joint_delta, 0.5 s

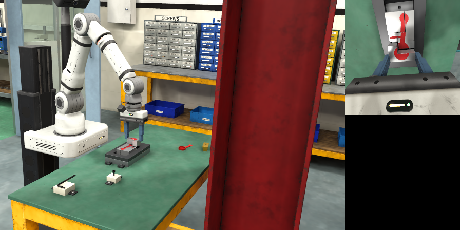R joints 13 15 120 0 42 -102, 487 -95 76, 4 -1 -100, -100 0 -4, 59. Torso joints 389. Base. Camera 1186 -1329 573, -38 89 -27, 91 40 5

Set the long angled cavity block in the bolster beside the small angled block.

R505510504500486500490 B500500500
